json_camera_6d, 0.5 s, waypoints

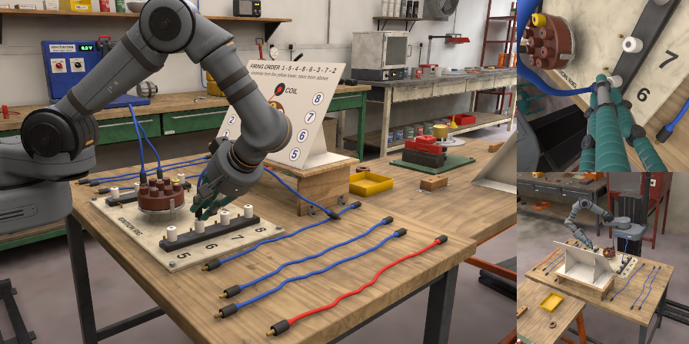R -126 83 959, -47 54 70, 88 23 42, 20. Base. Camera 446, -1 -96 -29
{"arm": {"position": [-0.126, 0.083, 0.959], "rotation": [-0.066, -0.812, 0.580, 0.878, 0.229, 0.421], "gripper": 0.020}, "base": [0.000, 0.000, 0.000]}

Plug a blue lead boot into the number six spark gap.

{"arm": {"position": [-0.125, 0.100, 0.964], "rotation": [-0.070, -0.811, 0.581, 0.879, 0.225, 0.420], "gripper": 0.000}, "base": [0.000, 0.000, 0.000]}
